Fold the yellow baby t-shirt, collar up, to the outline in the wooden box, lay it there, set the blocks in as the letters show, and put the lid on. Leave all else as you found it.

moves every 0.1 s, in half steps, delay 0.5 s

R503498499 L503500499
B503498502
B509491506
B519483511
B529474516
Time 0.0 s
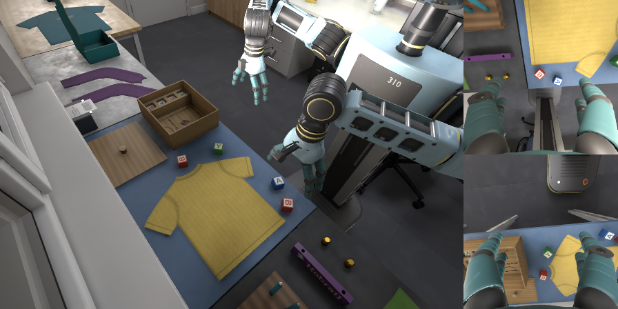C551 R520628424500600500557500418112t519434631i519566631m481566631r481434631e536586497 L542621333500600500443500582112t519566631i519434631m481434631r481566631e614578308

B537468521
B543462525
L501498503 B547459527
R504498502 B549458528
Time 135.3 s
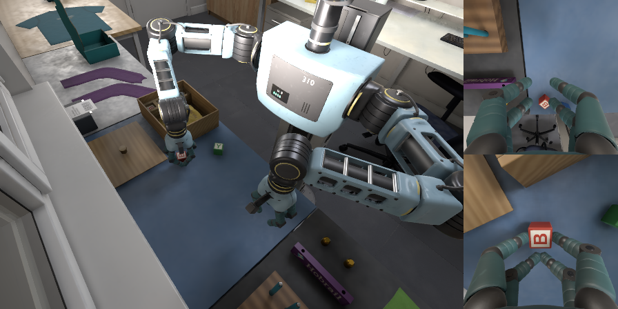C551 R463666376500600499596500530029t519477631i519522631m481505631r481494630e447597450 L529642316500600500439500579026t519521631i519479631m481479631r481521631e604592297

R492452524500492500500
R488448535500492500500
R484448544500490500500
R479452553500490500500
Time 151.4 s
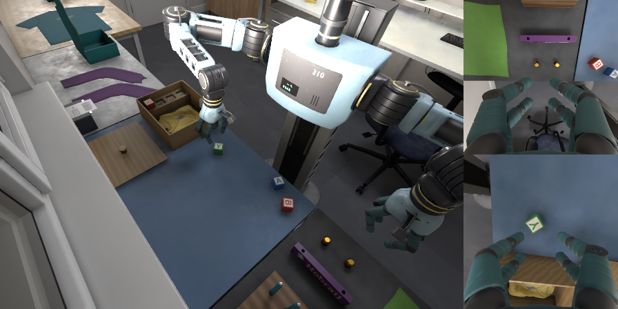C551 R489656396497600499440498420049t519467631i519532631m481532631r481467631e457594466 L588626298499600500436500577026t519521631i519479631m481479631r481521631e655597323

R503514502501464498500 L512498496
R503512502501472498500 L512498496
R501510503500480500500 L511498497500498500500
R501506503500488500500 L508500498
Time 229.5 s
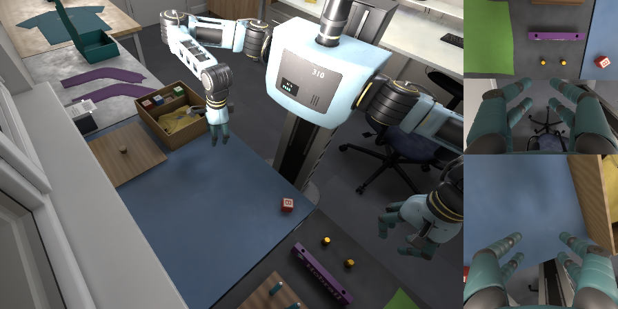C551 R496651387499600501467498594056t519464631i519536631m481535631r481464631e456593451 L593625295499600500436500577026t519521631i519479631m481479631r481521631e658598325

R586516431497466498500e552504402
R586514431497466498500
R587512432498464499500
R586512434498464499500
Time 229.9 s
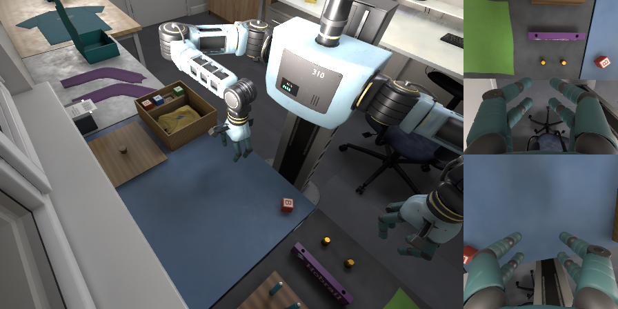C551 R512654374499600501448498585056t519464631i519536631m481535631r481464631e461594430 L593625295499600500436500577026t519521631i519479631m481479631r481521631e658598325

R585512435498464499500
R578512440497464498500
R571512447497466498500
R559512454497466498500
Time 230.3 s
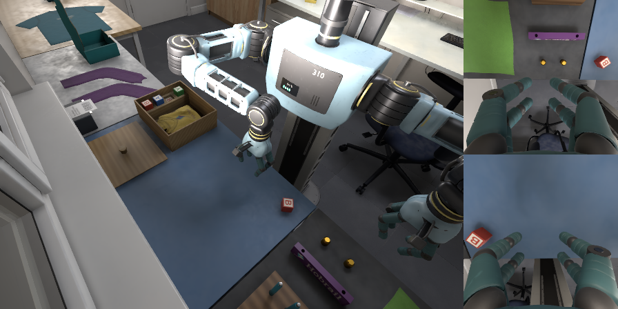C551 R527657362499600501431499573056t519464631i519536631m481535631r481464631e471595413 L593625295499600500436500577026t519521631i519479631m481479631r481521631e658598325

R550512461498466499500
R541510469498464499500
R531510477498464499500
R521510485498464499500
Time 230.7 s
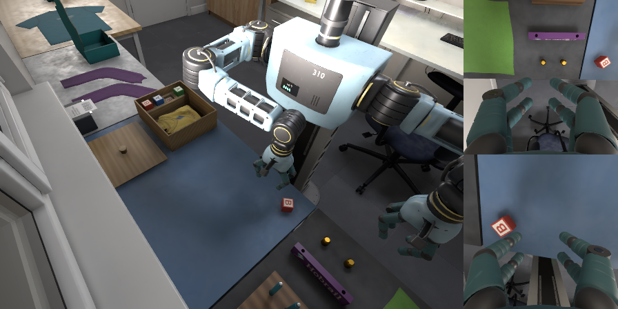C551 R540659352499600501418499557056t519464631i519536631m481535631r481464631e483597401 L593625295499600500436500577026t519521631i519479631m481479631r481521631e658598325

R514510490498466499500
R511508493498468499500
R509508494498474499500
R507508497498480499500
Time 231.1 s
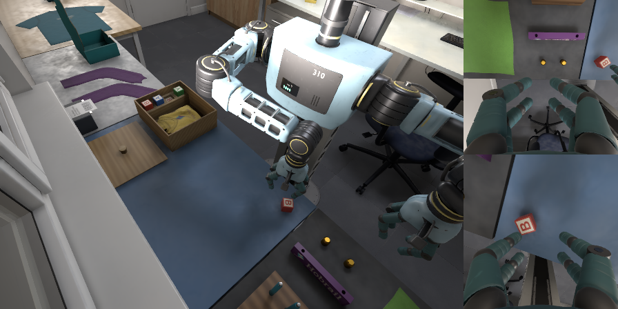C551 R548661346499600501409499541056t519464631i519536631m481535631r481464631e490598397 L593625295499600500436500577026t519521631i519479631m481479631r481521631e658598325

R506508499500484500500
R504506500
R504506500
hold
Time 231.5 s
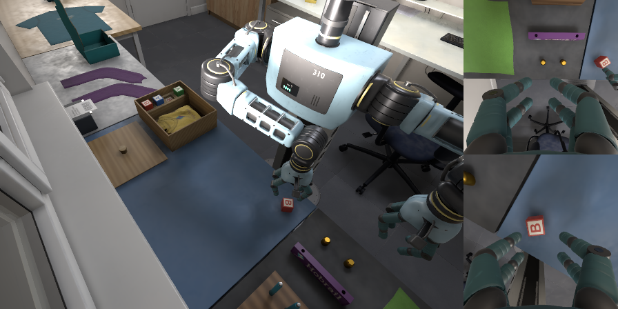C551 R551663344500600500402500520056t519464631i519536631m481535631r481464631e494600394 L593625295499600500436500577026t519521631i519479631m481479631r481521631e658598325

R502504501
hold
hold
hold
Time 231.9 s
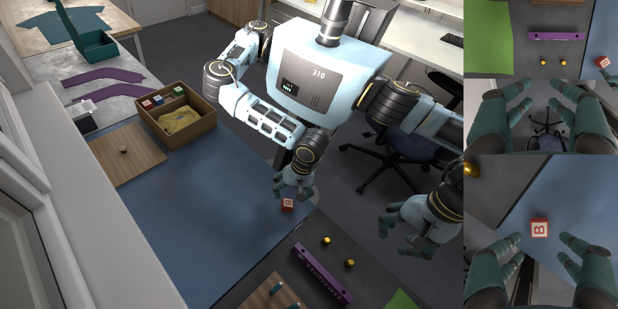C551 R551664343500600501401500513056t519464631i519536631m481535631r481464631e495600394 L593625295499600500436500577026t519521631i519479631m481479631r481521631e658598325

R501502503
R501506503
R501510503
R499512502
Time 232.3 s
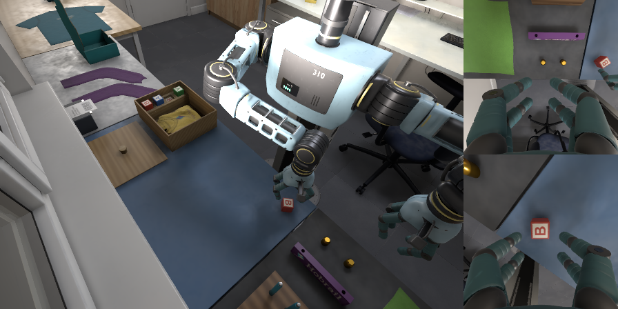C551 R552665343500600501401500513056t519464631i519536631m481535631r481464631e495601394 L593625295499600500436500577026t519521631i519479631m481479631r481521631e658598325

R499516502
R498518503
R500520504
R501520503
R501518503
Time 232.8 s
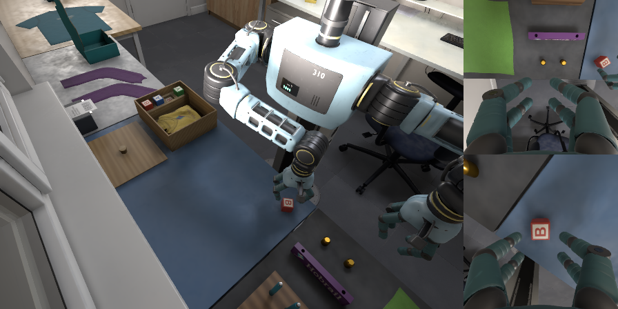C551 R552666343500600501401500513056t519464631i519536631m481535631r481464631e495601394 L593625295499600500436500577026t519521631i519479631m481479631r481521631e658598325

R499516502
R499514502
R499510502
R501506503
